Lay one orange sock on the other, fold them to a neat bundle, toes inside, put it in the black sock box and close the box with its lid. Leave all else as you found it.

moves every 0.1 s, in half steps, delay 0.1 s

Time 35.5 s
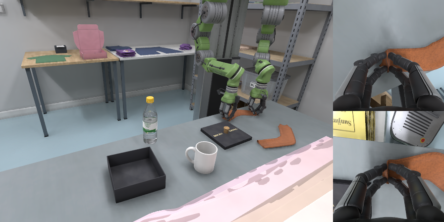C526 R590630499501600499580500561000t518491648i518507647m482505647r482489647e563565572 L637630517500600499400500510001t518506648i518488647m482491648r482508648e663569590

Lt500481490i500527487m500526486r500474486
R499504501t500519491i500476487m500477487r500525488 L500502500t500482491i500525488m500524487r500476487
R501488499501494496500t500517492i500478489m500479488r500523489 L500486500499504504500t500484492i500523490m500522489r500478489
R506466497504488490500t500516492i500479490m500480489r500521490 L500464497498508509500t500485493i500521491m500521490r500480490
R510440492505482486500t500515493i500480491m500482490r500520491 L501440493494512513500t500486493i500520491m500519491r500481491
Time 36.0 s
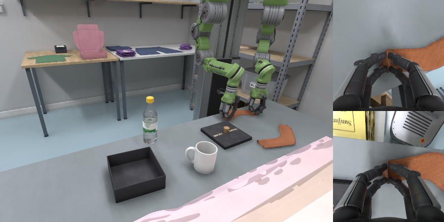C526 R590630499501600500579500561000t518491648i518507647m482505647r482490647e563564571 L637630517500600500401500510000t518505647i518489647m482492647r482507647e663569590

R512428487505476483500i500481491r500519491 L504430487491514516500i500519491r500482491e499490507
R519436476505464483500t500514493i500482491m500483491r500518492 L508438483491522516500t500487494i500518492m500518492e497498500
R522452466502454483500t500514494i500482492 L513452474491528513500r500483492
R525466458499446483500m500484492 L517466467488534511500m500517492
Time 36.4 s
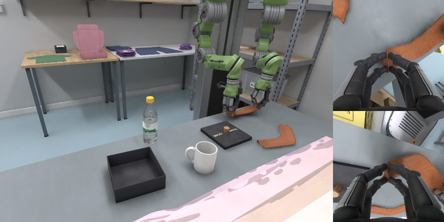C526 R593616496513599505565488575000t519491648i518507647m482505647r482490647e565560567 L637616515488599494403490523000t518505648i518489647m482492647r482508647e663567592

R529474453498442482500i500483492r500517493 L518476462486536509500i500517492
R531480450495440482500t500513494 L519480461485536508500
R530482452492440482500 L519482461485536508500i500517493
R530480452492442482500 L519482461482536505500r500484492
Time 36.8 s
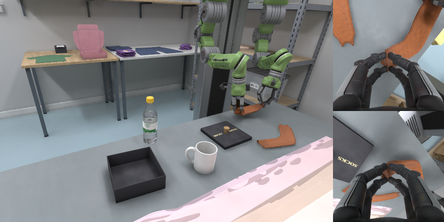C526 R599610487522597511527483595000t519491648i518507647m482505647r482490647e568557555 L641610506479597489413486547000t519505648i518489647m482492647r482508647e662568588

R530480452492442479500 L521482462480534504500t500488494
R531480450490442478500 L521482462478534504500
R533482452488442478500 L521482459478536504500m500516492
R532484453488444478500 L521484459477534501500
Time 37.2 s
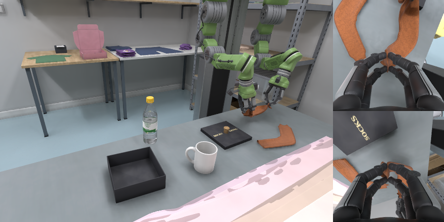C526 R606606476530594517483487598000t519491648i518507647m482505647r482490647e571553540 L645606498471594482429491570000t519505648i518489647m482492647r482508647e662569583

R532488453486444479500 L522488461474532498500
R530492452482444484500 L522492463478534491500
R529494450477442490500r500516493 L525494463484534485500
R527498452476442494500 L527496465486534479500
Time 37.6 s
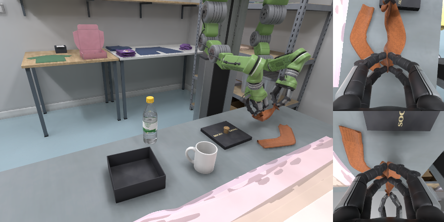C526 R613604466535591523443501582000t519491648i518507647m482505647r482490647e574549527 L649604489467591475449505586000t519505648i518489647m482492647r482508647e663570578

R526500451474444496500 L527500465489534476500
R529502450474444496500 L527502465490534478500
R529502450474442496500 L525504466490534478500
R529504450474442496500 L525504466493534478500
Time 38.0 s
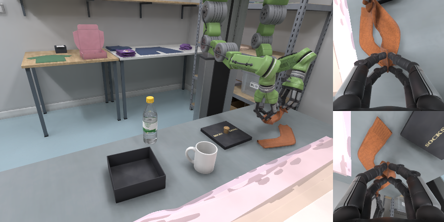C526 R619604455529593521415515550000t519491648i518507647m482505647r482490647e579544516 L655604481475594475474518595000t519505648i518489647m482492647r482508647e663570569

R527504449474442496500 L527504465495534476500
R529504450476442497500e529486456 L527502465496534478500e502496474
R529504450477442498500 L525504466496536480500
R529504450477442498500 L525502466499536480500
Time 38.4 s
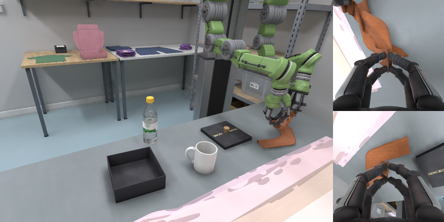C526 R625605445525595517403523512000t520492648i518507647m482505647r482490647e585540506 L661605474483596476498524597000t519505648i518489647m482492647r482507647e664569561

R527502452477442498500 L527502465500534482500
R522502461482452500500 L521502473501528484500
R517502472484464499500 L515500481499522489500
R509500487490480499500 L507500493500512494500
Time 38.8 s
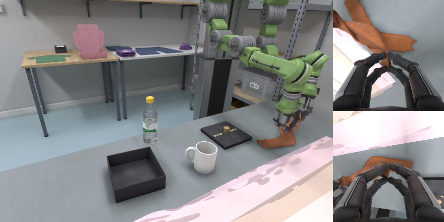C526 R631606433519597512409522465000t520492648i518507647m482505647r482490647e591533497 L667606466491598480529522593000t519505648i518489647m482492647r482507647e665567552

L503498500
L500498503
Re499526501 Le501508490
hold
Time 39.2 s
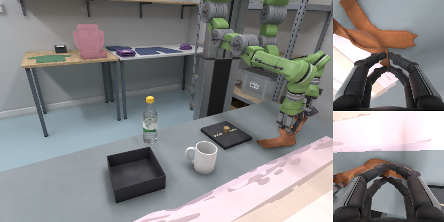C526 R633607431518598510413521456000t520492648i518507647m482505647r482490647e592533496 L668606464492598480534521592000t519505648i518489647m482492647r482507647e665566551

hold
hold
hold
hold
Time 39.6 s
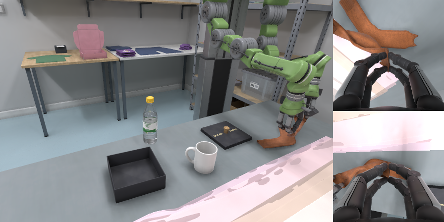C526 R633607431518598509413521456000t520492648i518507647m482505647r482490647e592536497 L668607464492598480534521592000t519505648i518489647m482492647r482507647e665567551

R497498506 L499496504
R497496506
hold
hold
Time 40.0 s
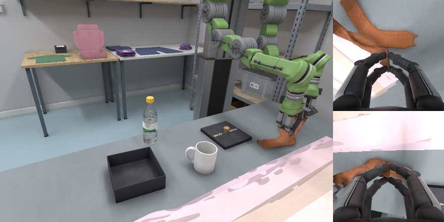C526 R632607432518598509413521456000t520492648i518507647m482505647r482490647e592536497 L668606464492598480534521592000t519505648i518489647m482492647r482507647e665567551

hold
hold
hold
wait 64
R504504498486490498500 L504504496494512489500
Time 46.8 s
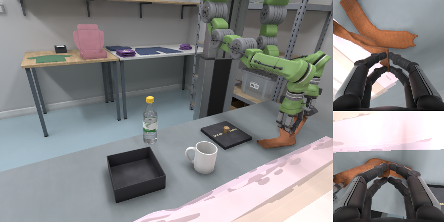C526 R632606432518598509413521456000t520492648i518507647m482505647r482490647e592536497 L668606465492598480534521592000t519505648i518489647m482492647r482507647e665567551

R511508494471480496500 L509508490486522479500
R515510492466474493500 L511508488482526475500
R515508489464474495500 L512510487482526473500
R515512489463474496500 L512512487483526471500
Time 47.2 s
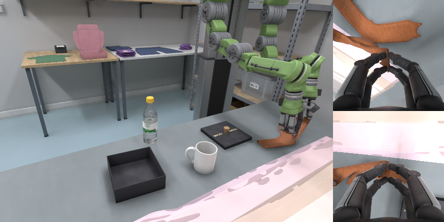C526 R635608429521597494421513441000t520492648i518507647m482505647r482490647e591543503 L670608462502596472550523583000t519505647i518489647m482492647r482507647e664569553

R516512488463474499500 L513512485484526470500
R515512486463474499500 L513512485486526471500
R514512488465478500500 L511510485487522472500
R507508495477486501500 L507504493491514481500
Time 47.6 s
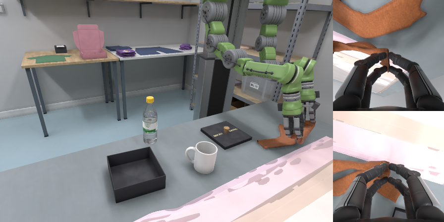C526 R638610426525594475432499427000t520492648i518507647m482505647r482490647e590552512 L673610458514591462567519571000t519505647i518489647m482492647r482507647e662573557

R503500500
hold
hold
hold
hold
